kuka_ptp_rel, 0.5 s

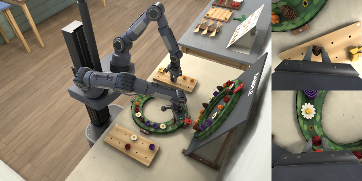R joints -6 70 17 59 -40 63 -11, 607 -49 41, 0 1 -100, -71 70 0, 32. L joints -2 39 -17 107 -17 32 67, 440 274 43, -1 0 -100, -89 45 1, 30. Torso joints 532. Base. Camera 826 -769 1105, -39 56 -73, 85 53 -5

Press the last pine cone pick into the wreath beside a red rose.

R: PTP_REL {A1 -0.47, A2 -0.99, A3 0.11, A4 0.06, A5 0.35, A6 1.22, A7 0.07}
R: GRIP(46.7)
L: PTP_REL {A1 -4.57, A2 -7.27, A3 -0.14, A4 -0.92, A5 0.55, A6 9.16, A7 1.08}
L: GRIP(19.2)
